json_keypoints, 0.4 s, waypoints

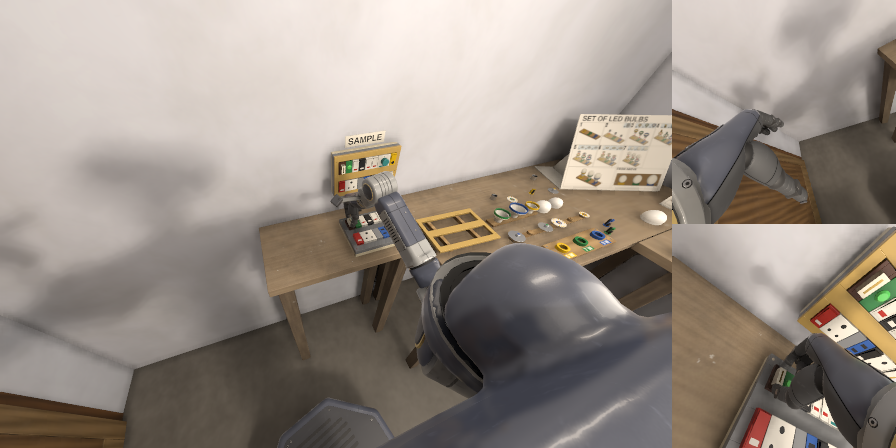R 529 -402 56, 1 2 -100, 97 -26 0, 13, tips 14 27 124, 15 65 126, 6 46 62, -10 43 55, -22 42 50. L 390 322 315, 0 0 -100, -100 0 0, 96, tips 15 12 123, 21 -106 124, 4 -106 125, -13 -107 122, -28 -104 102. Base. Head -35 45. Camera 100 -46 586, 58 -40 -70, -57 -82 0
{"right": {"points": [527.9, -404.8, 176.2, 512.4, -397.8, 56.2, 544.7, -406.4, 56.2], "thumb": [14.0, 27.0, 124.3], "index": [14.9, 65.2, 125.6], "middle": [6.4, 45.7, 61.8], "ring": [-10.1, 43.5, 55.0], "little": [-22.4, 41.8, 50.1]}, "left": {"points": [390.0, 322.0, 434.5, 331.6, 321.8, 314.7, 447.6, 321.9, 314.3], "thumb": [15.1, 12.0, 123.1], "index": [21.1, -105.7, 124.2], "middle": [4.0, -106.2, 125.3], "ring": [-12.5, -106.9, 121.5], "little": [-28.1, -104.4, 102.2]}, "base": [0.0, 0.0, 0.000], "head": [-0.604, 0.778]}

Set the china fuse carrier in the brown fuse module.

{"right": {"points": [527.7, -404.8, 175.1, 508.3, -396.9, 55.2, 548.3, -407.5, 55.1], "thumb": [13.9, 20.8, 124.4], "index": [14.9, 72.1, 125.8], "middle": [6.5, 45.0, 62.8], "ring": [-10.2, 43.1, 55.9], "little": [-22.0, 41.8, 50.0]}, "left": {"points": [389.9, 321.9, 434.4, 331.5, 321.7, 314.5, 447.5, 321.7, 314.2]}, "base": [0.1, -0.1, 0.000]}
